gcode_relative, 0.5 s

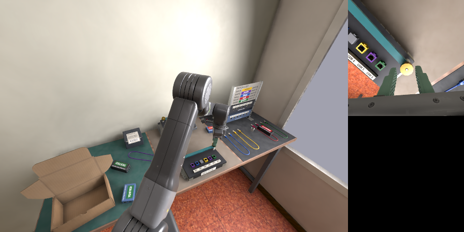R 379 -517 105, 0 1 -100, 81 -58 0, 35. Base. Camera -88 -39 731, 75 -33 -57, -40 -92 0

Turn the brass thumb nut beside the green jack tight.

G91 G1 X8.5 Y62.4 Z81.2
